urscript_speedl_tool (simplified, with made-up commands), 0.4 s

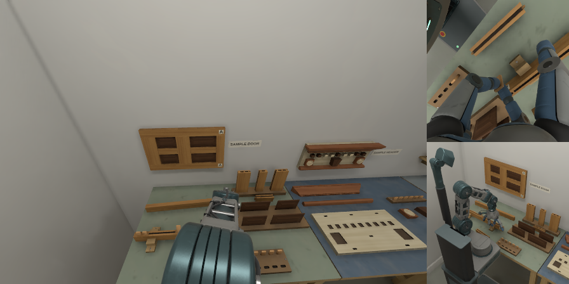R 38 662 296, 0 100 3, -5 -3 100, 0, tips 0 -7 156, 98 0 156, 0 12 157, -98 0 156. Base. Camera 785, 0 52 86, 100 0 0

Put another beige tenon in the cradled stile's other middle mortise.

speedl(in_tool([0.210, 0.090, 0.011, -0.03, 0.00, -0.02]), a=5)
rq_move(255)
set_thumb([0.000, 0.000, 0.000])
set_index([0.000, 0.000, 0.000])
set_middle([0.000, 0.000, 0.000])
set_ring([0.000, 0.000, 0.000])
set_base([0.000, 0.000, 0.000])
